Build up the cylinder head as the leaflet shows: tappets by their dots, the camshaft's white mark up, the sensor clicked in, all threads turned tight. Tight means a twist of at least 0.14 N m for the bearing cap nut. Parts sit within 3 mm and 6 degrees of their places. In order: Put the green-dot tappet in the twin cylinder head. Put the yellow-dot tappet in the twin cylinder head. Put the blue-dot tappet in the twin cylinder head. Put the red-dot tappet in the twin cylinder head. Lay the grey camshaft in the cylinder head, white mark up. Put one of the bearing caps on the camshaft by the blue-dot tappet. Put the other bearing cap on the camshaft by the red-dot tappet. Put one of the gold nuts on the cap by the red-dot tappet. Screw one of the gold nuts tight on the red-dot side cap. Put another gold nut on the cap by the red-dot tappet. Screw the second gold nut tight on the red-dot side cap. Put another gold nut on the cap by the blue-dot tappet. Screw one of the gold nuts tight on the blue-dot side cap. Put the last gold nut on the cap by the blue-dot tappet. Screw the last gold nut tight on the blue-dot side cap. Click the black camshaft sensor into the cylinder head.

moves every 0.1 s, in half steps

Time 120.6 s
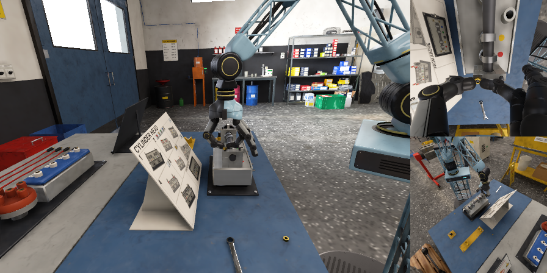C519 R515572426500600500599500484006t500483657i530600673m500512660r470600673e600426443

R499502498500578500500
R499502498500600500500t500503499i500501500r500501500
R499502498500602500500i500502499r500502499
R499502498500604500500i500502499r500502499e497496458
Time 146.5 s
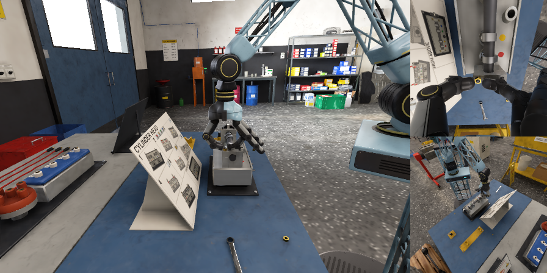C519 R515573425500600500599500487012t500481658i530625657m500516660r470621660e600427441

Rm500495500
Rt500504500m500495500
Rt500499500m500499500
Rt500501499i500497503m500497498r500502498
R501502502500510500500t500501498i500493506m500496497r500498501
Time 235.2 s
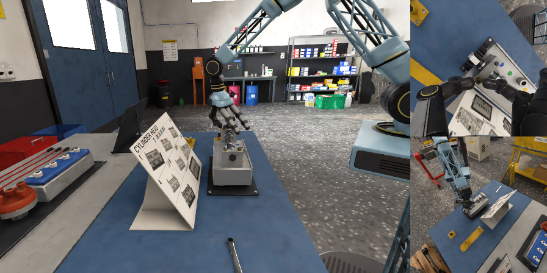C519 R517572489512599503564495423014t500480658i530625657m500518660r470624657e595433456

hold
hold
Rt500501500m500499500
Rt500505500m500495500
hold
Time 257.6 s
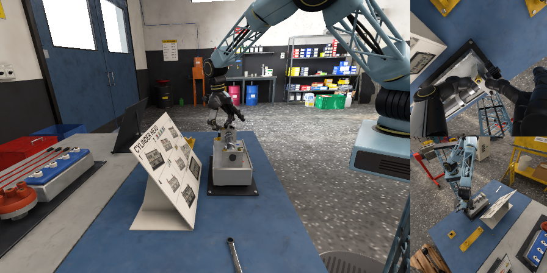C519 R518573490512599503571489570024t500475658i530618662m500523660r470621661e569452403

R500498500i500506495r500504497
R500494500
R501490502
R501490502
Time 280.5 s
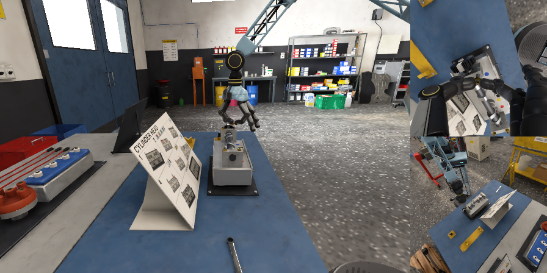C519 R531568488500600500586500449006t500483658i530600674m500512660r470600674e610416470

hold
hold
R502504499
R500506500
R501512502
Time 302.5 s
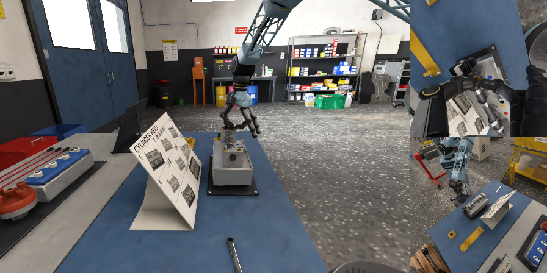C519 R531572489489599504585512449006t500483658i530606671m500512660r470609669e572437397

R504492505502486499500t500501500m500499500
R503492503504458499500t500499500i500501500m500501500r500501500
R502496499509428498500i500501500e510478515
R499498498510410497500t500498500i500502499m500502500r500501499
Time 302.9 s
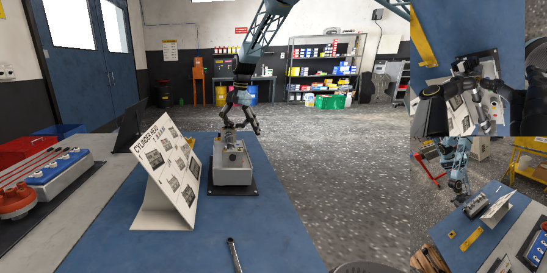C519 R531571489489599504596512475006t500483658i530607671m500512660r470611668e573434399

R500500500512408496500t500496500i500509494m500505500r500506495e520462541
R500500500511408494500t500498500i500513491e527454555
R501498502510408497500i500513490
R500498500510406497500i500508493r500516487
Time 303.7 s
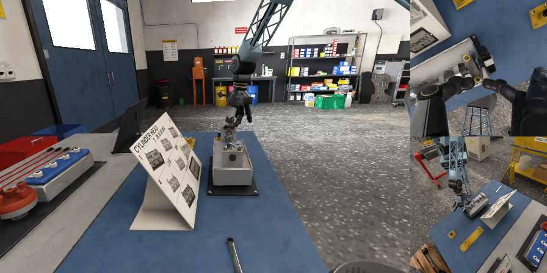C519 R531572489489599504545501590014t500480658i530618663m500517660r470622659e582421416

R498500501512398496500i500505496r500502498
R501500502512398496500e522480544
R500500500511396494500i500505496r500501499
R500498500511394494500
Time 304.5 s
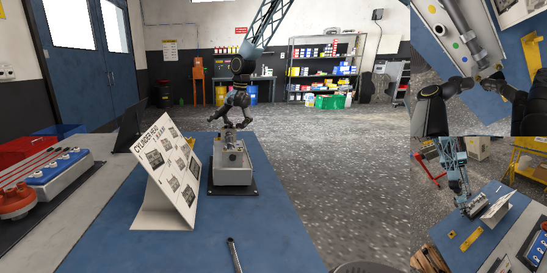C519 R531572489489599505413488547014t500480658i530622659m500517660r470622659e592413435

R500500500513386494500
R501498502513386494500
R500498497513384494500e525494544
R500500497513382494500
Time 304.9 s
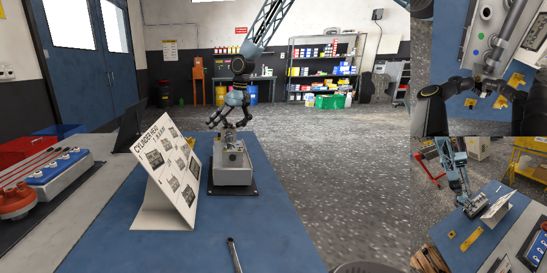C519 R530571489489599505406491467014t500480658i530622659m500517660r470622659e597412445

R502500499513382494500
R500500500513384494500
R500500500513384494500
R502500499513382494500e527504550
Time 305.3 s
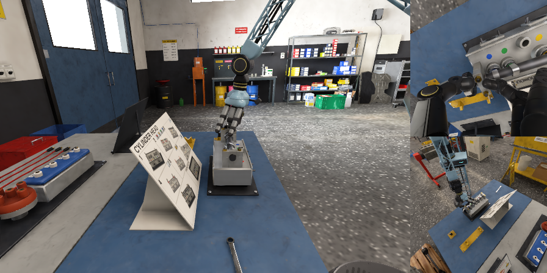C519 R530572488489599505462500407014t500480658i530622659m500517660r470622659e603411455

R502500499513382494500
R503500500511382494500
R501500502511384494500e530512550
R501504502512386496500
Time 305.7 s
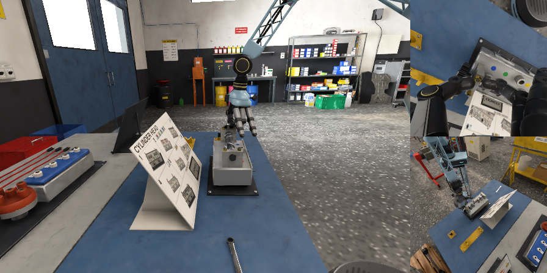C519 R531571489489599504544508411014t500480658i530622659m500517660r470622659e609413466

R500508497512388496500
R502508499510420497500
R501504502504462499500
hold
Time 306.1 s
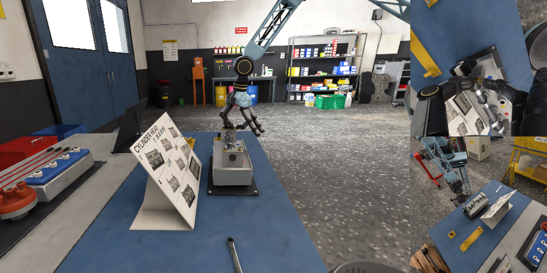C519 R531573488489599504586512450014t500480658i530622659m500517660r470622659e612416473

hold
Rt500501500i500502498m500499500r500503497
Rt500504500m500496500
R500500500t500505500m500495500
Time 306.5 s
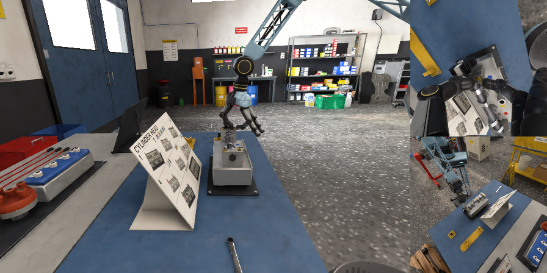C519 R531573488489599504586512450012t500481658i530622660m500516660r470622660e613416473

Rt500505500i500503497m500495500r500503497
Rt500499500m500495500
Rt500500499m500499499
Rt500501498i500502498m500497498r500502498
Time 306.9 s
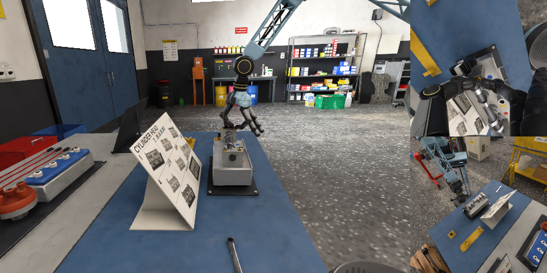C519 R531573488489599504586512450006t500483658i530621660m500512661r470621660e613416473

Rt500503498i500498501r500498501
R500500500500502500500i500496503m500497499r500496503
R500500500496532501500i500497503r500497503
R500500500493576503500i500499500r500499500
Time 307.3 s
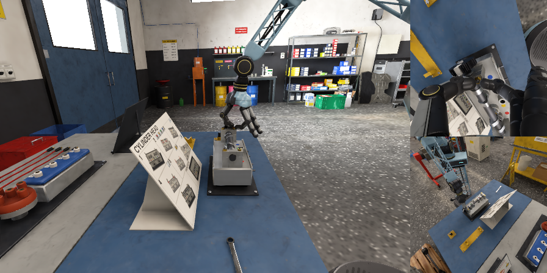C519 R531573488489599504582511443006t500483658i530614666m500512660r470614666e612415472

R500500500488606504500i500501499r500501499
R500500500487616506500i500499501r500499501
R500500500487618506500i500494504m500497498r500494504
R500500500487620506500i500496503r500496503e465492444
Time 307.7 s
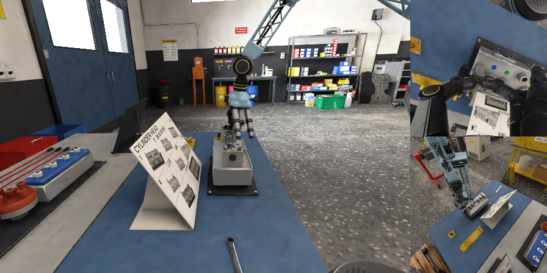C519 R531573488489599504516506402006t500483658i530613666m500513660r470613666e607413463

R498500501487620506500i500499501m500496498r500499501
R498500501487618506500i500499500r500499500
R500500503487618506500i500500499r500500499
R500502503485618504500
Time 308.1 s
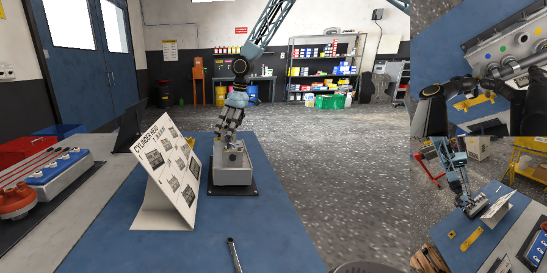C519 R530573488488599504436496423006t500484657i530609669m500513660r470609669e601412452

R500502503485618504500i500497502r500497502
R501502502487618506500e468506444
R501502502488618504500
R501500502488616504500
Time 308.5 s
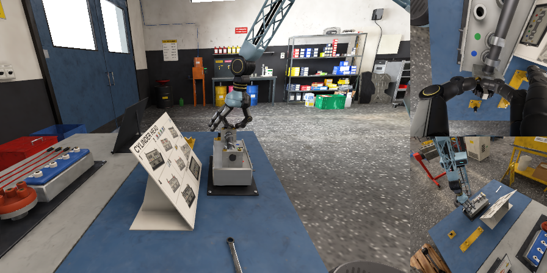C519 R530573489489599504401489497006t500484657i530607670m500513660r470607670e595413442

R501502502487614506500
R503502503487612506500
R503502500488610504500
R503502500488606504500
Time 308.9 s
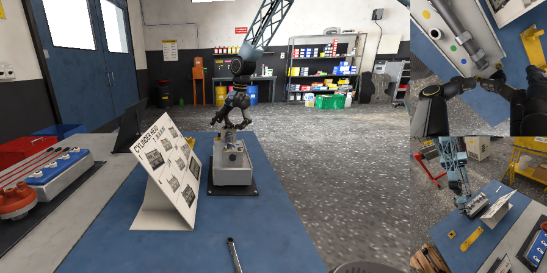C519 R531573489489599504430489571006t500484657i530607671m500513660r470607671e590415432

R503502500488604504500e471518449
R503502500488604504500
R502502499488602504500
R502502499488600504500
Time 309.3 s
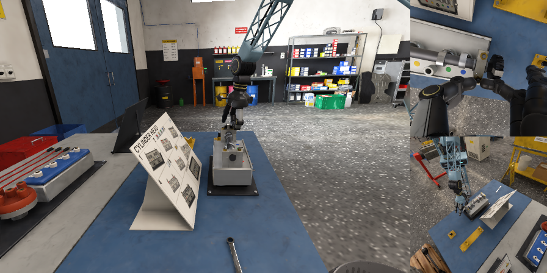C519 R531573489489599504497495600006t500483658i530607671m500513660r470607671e584419423

R502502499488598504500
R500502500490596503500e475526453
R500502500490596503500
R500502500490596503500
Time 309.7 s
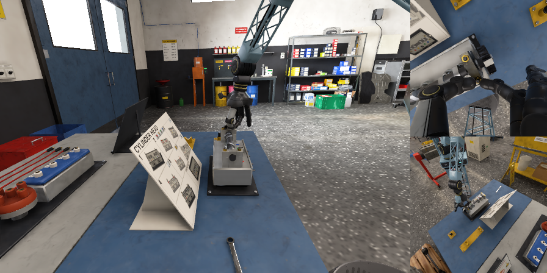C519 R531573489489599504562503578006t500483658i530607671m500512660r470607671e580423414

R500502500488596504500e481526461
R500500500489594506500
R500502500490592503500e478534456
R500502500490592503500e475540453
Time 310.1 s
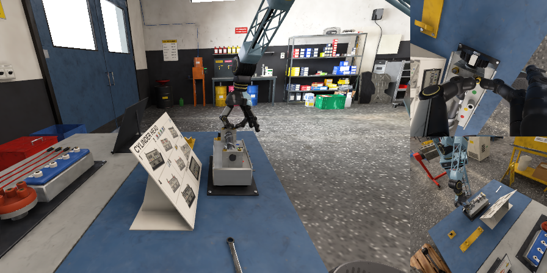C519 R531573489489599504597510522006t500483658i530607671m500512660r470607671e576429406

R500502500490592503500
R500502500490590503500
R500502500490584503500e487526474
R500502500494556502500
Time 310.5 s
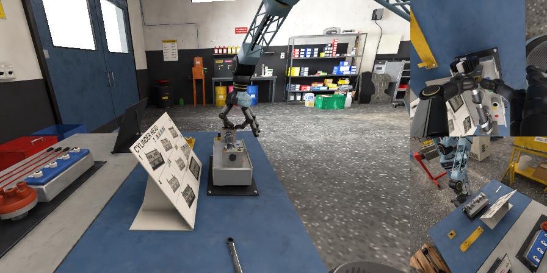C519 R531573489489599504590512459006t500483658i530607671m500512660r470607671e573435399

R500502500498524501500
hold
hold
hold
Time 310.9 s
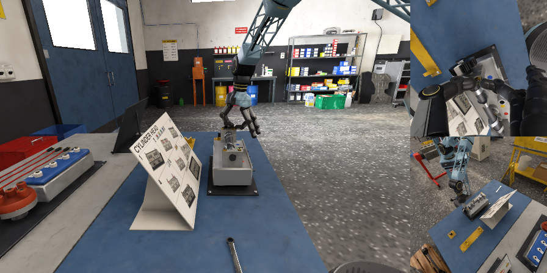C519 R531573489489599505585512449006t500483658i530607671m500512660r470607671e572436398

hold
R503494503500496500500t500502500m500498499
R505490503502486499500t500501500m500499500
R505490503506456498500t500499500m500501500e525452544
R500494500507426497500e539432571
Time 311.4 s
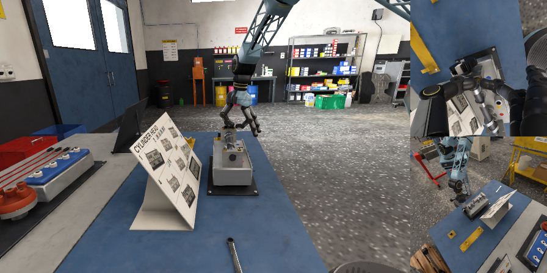C519 R532572489489599505592512461005t500483658i530607671m500512660r470607671e574432401

R497494503510408497500t500496500i500506496m500505500r500506496
R498498501510404497500t500497500i500512492m500505500r500512492
R499500496512404496500t500498500i500514490r500514490
R502500499511404494500i500511491r500511491
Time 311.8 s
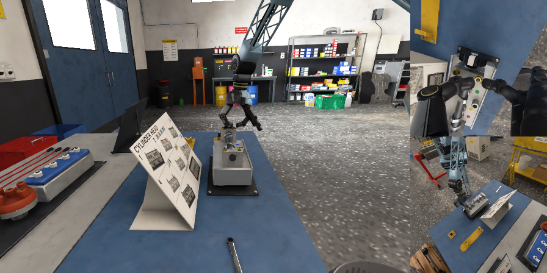C519 R531571489489599505596510527013t500480658i530617664m500517660r470617664e580423413

R503500503511402494500i500507494r500507494
R500500503510400497500i500505496r500505496
R498500501510400497500
R500500500512400496500e520482541
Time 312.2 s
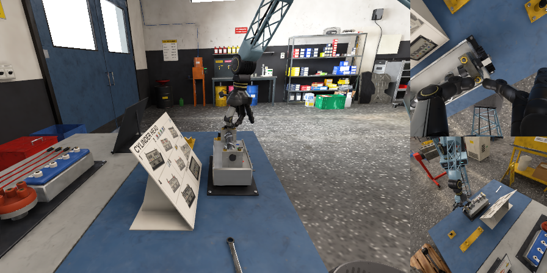C519 R531572489489599504555503584014t500480658i530623658m500517660r470623658e585418422

R500506500512398496500
R500508500509416495500
R501504502504454499500
hold
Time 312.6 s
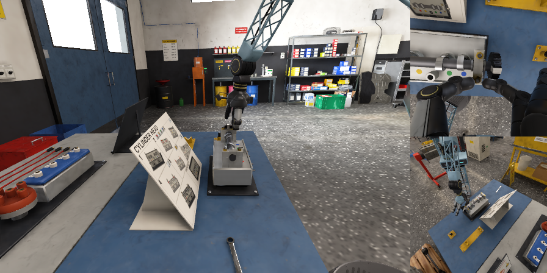C519 R531573489489599504501496600014t500480658i530625657m500517660r470625657e588416429

R500500500500500500500
R500500500
hold
Rt500503500m500497500
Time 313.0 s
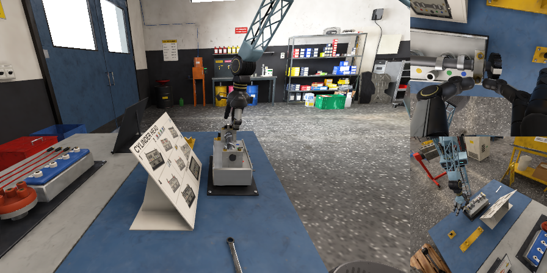C519 R531573489489599504501496600014t500480658i530625657m500517660r470625657e588416429

Rt500505500m500495500
Rt500505500
Rt500505500m500495500
Rt500499499m500495500
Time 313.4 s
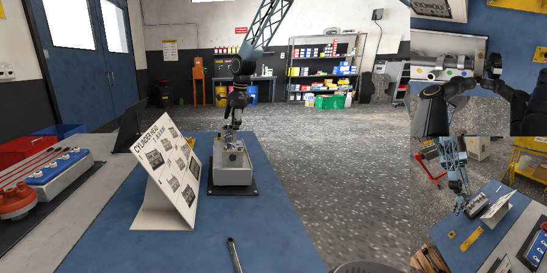C519 R531573489489599504501496600006t500484659i530625657m500513660r470625657e588416429

Rt500500499m500499500
Rt500505496i500497502m500492495r500497502
Rt500511494i500494505m500485490r500494505
Rt500515491i500493506m500479485r500493506
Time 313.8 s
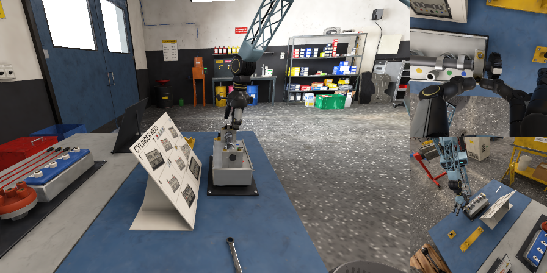C519 R531573489489599504501496600005t500483658i530622659m500512660r470622659e588416429

Ri500492506r500492506
Rt500516491i500492506m500477485r500492506
Ri500492506m500477484r500492506
Ri500492505r500492505
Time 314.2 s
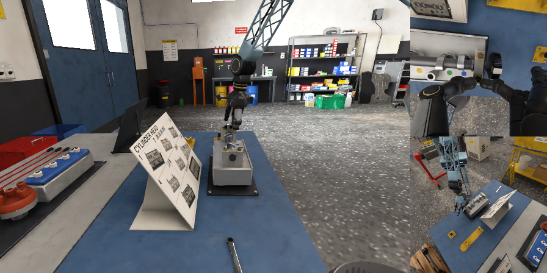C519 R531572489489599504501496600005t500484658i530613666m500512661r470613666e588416429

Ri500492505r500492505
Ri500492505r500492505
Ri500492505r500492505
Ri500492504r500492505
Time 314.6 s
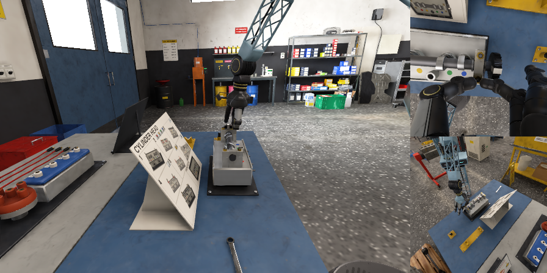C519 R531572489489599504501496600005t500484658i530603672m500512661r470603672e588416429

R500502500498520501500
R500502500494552502500
R500502500490578503500i500496501r500499500
R500504500490588503500e476520458
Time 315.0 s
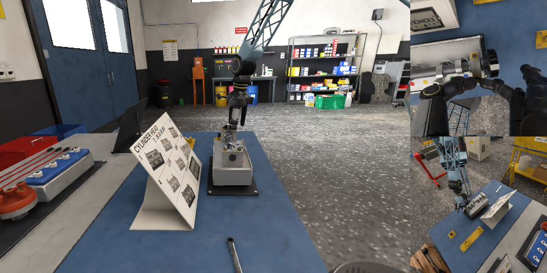C519 R531573489489599504531500595005t500484659i530597675m500512661r470598676e586417426

R500504500491588505500
R500504500491588505500r500499500
R500504500490590503500r500498501
R500504500490590503500e475528456
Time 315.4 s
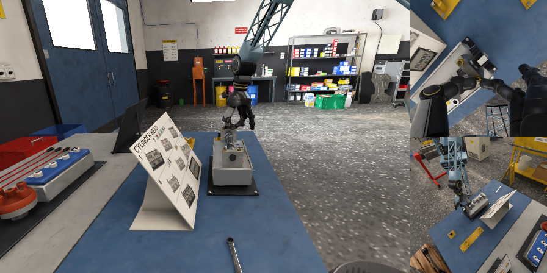C519 R531573489489599504581507558005t500484659i530594676m500512660r470597676e582421418

R500504500490588503500
R500504500490588503500
R500504500491572502500
R500504500496538501500
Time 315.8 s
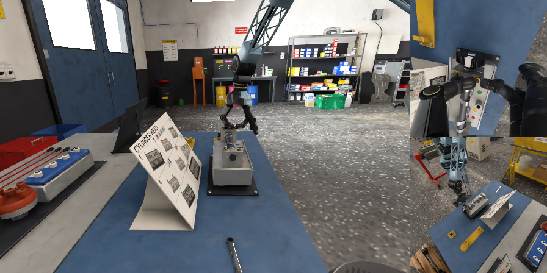C519 R531573489489599504599511504006t500483660i530594676m500512660r470596676e579425411

R500504500500512500500
hold
hold
Rt500509495m500487493
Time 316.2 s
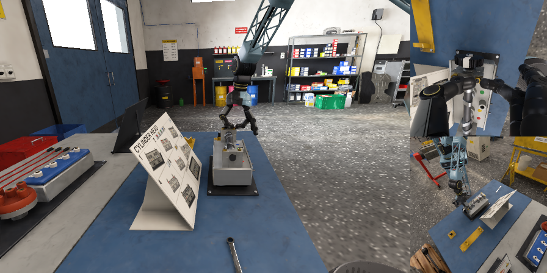C519 R531573489489599505599511499006t500483660i530594676m500513660r470596676e578426410

Rt500499500m500499500
Rm500501500
Rt500499500
R500502500t500498500m500502500
Ri500502499m500502500r500502499
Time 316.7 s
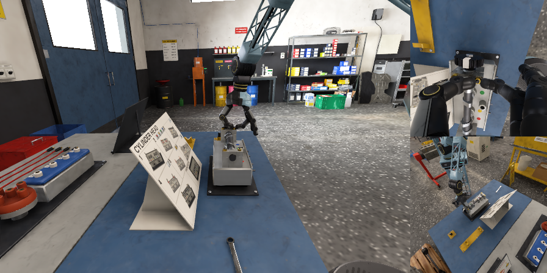C519 R531573489489599505599511499008t500482660i530594676m500513660r470596676e578426410

Rt500495500i500506498m500505500r500505497
Rt500493499i500517491m500508500r500516491
Ri500518490m500508500r500521487
Rt500497499i500516490m500505500r500518488
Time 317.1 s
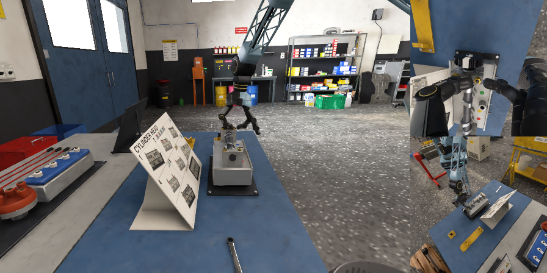C519 R531573489489599504599511499021t500476659i530608669m500520660r470609669e578426410

Rt500499499i500513491r500514490
Ri500511492r500509493
Ri500508493r500506495
hold
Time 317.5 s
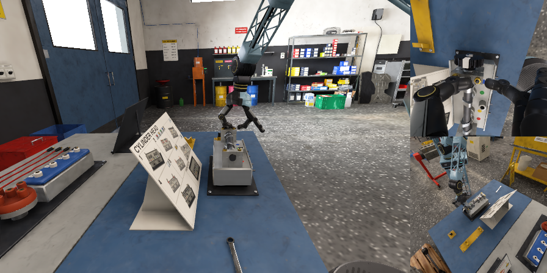C519 R531573489489599504599511499024t500475658i530623658m500522660r470624658e578426410

Ri500501499
R500496500i500505496r500502498
R500492500i500505496
R500490500
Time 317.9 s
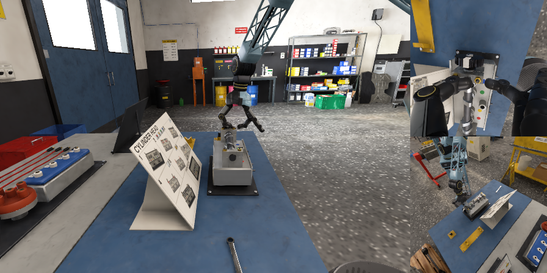C519 R531572489489599504599511499024t500475658i530624658m500522660r470622659e578425410

R502490499
hold
R501496502
hold
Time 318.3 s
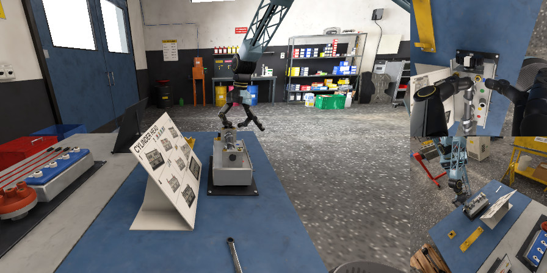C519 R531571489489599504599511499024t500475658i530623658m500522660r470622659e579425409

hold
hold
R500494500
R500488500
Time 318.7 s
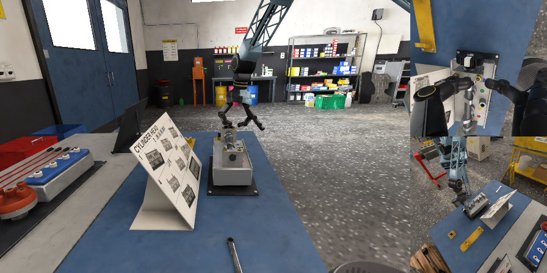C519 R531570489489599504599511499024t500475658i530623658m500522660r470622659e579424409

R500474500
R502464499
R500458500
R500464500e509486485
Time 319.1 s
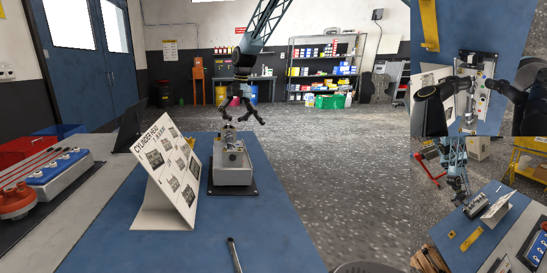C519 R531563489489599505599511499024t500475658i530623658m500522660r470622659e581421408

R500476500
hold
R501496502
hold
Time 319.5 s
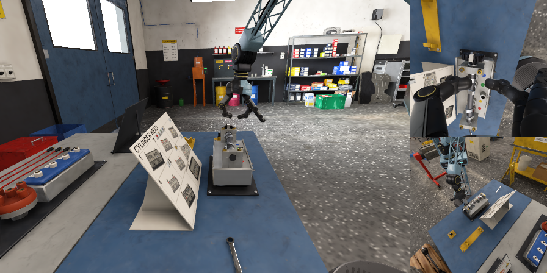C519 R531561489489599505599511499024t500475658i530623658m500522660r470622659e582420406

hold
hold
Rt500498503m500503502
Rt500485513m500517512
Rt500461521m500542520
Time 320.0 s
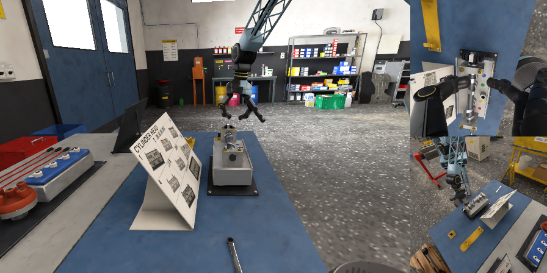C519 R531561489489599504599511499040t500468665i530623658m500532668r470622659e582420406

Rt500444517m500556516
Rt500450507m500550505
Rt500466498m500529498
Rt500482496m500513497
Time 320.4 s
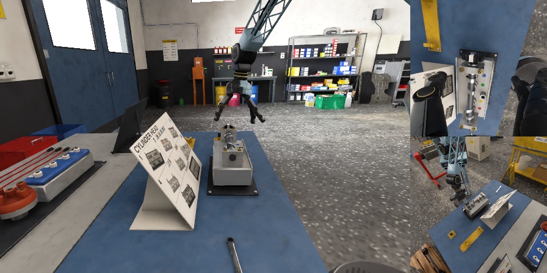C519 R531561489489599504599511499151t500413678i530623658m500587679r470622659e582420406

Rm500505499
hold
R500496500t500502500m500496500
R500492500t500506500m500492500
